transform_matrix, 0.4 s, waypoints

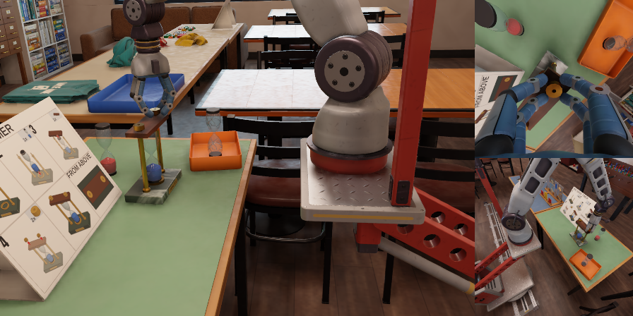R 735 -200 985, 0 0 -100, -82 -57 0, 18, tips 19 -17 146, 18 17 146, -18 17 147, -18 -17 147. Base. Camera 369 939 1337, 12 -91 -39, -99 -12 -3
matrix: 0.566 -0.824 0.000 0.735 -0.824 -0.566 0.002 -0.200 -0.001 -0.001 -1.000 0.985; gripper: 0.018; thumb: 0.019 -0.017 0.146; index: 0.018 0.017 0.146; middle: -0.018 0.017 0.147; ring: -0.018 -0.017 0.147
base: 0.000 0.000 0.000

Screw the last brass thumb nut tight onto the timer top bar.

matrix: 1.000 0.030 -0.001 0.735 0.030 -1.000 0.000 -0.200 -0.001 0.000 -1.000 0.985; middle: -0.018 0.017 0.146; ring: -0.018 -0.018 0.146
